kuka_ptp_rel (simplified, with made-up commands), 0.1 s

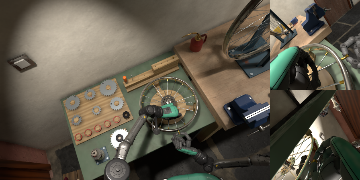R joints 52 22 -111 88 -84 -60 39, 452 84 74, 96 9 27, -10 100 1, 0, tips 18 34 106, 19 55 108, 6 44 65, -10 43 57, -22 41 52. L joints 88 38 -111 72 -30 46 97, 529 92 82, -2 -22 -98, -11 97 -22, 0, tips 18 -38 106, 19 -51 108, 7 -45 65, -10 -43 57, -22 -42 52. Torso joints 330. Base. Camera 246 221 1181, 40 6 -91, -12 -99 -11

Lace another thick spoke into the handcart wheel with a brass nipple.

R: PTP_REL {A1 0.24, A2 0.05, A3 0.00, A4 -0.07, A5 -0.11, A6 0.29, A7 0.37}
R: GRIP(0.0)
